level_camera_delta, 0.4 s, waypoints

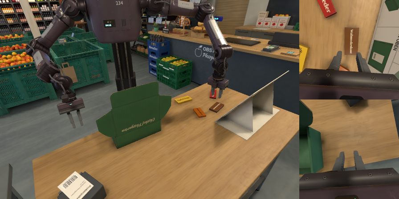R -375 496 597, 18 93 -33, -88 0 -47, 24. L 406 535 889, 11 99 9, 65 0 -76, 38. Base. Camera 1427, -2 53 85, 100 5 0

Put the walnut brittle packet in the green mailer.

R500500500500500500500 L522565508499495500546 B500500500
